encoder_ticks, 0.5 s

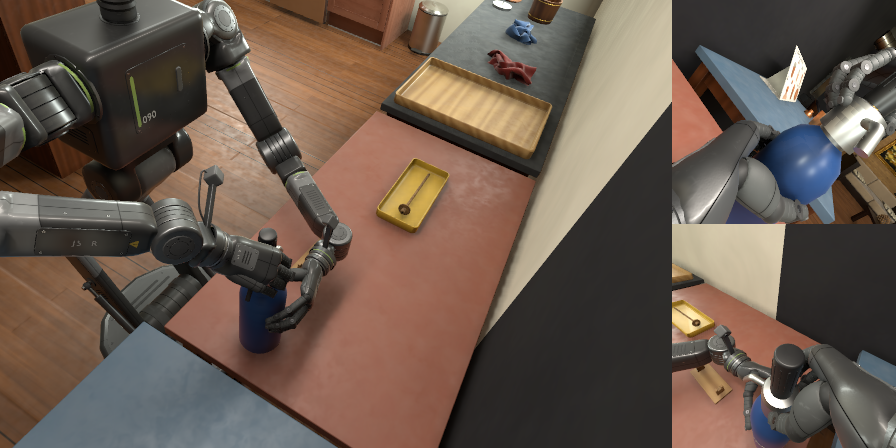R joints 126 59 -136 120 93 -25 49, 429 -155 259, -14 45 -88, 96 29 0, 45, tips 13 19 124, 21 79 125, 4 78 125, -13 71 122, -28 74 109. L joints 37 2 -41 59 111 -60 -5, 431 -148 139, -64 -76 -9, -77 64 0, 84, tips 15 1 124, 21 -98 125, 5 -98 126, -13 -99 122, -28 -95 107. Torso joints 354. Base. Camera 692 -581 918, -22 65 -72, 87 47 15
3484,2714,502,3409,3108,1769,2608,45,13,19,124,21,79,125,4,78,125,-13,71,122,-28,74,109,2464,2076,1586,2715,3315,1361,1992,84,15,1,124,21,-98,125,5,-98,126,-13,-99,122,-28,-95,107,354,0,0,2048

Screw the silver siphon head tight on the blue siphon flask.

3391,2724,637,3535,2642,1531,3251,30,21,59,110,20,53,119,5,64,122,-12,69,121,-27,74,109,2462,2075,1586,2718,3314,1364,1995,69,16,-46,117,20,-77,127,5,-85,126,-12,-92,122,-29,-95,107,352,0,0,2048
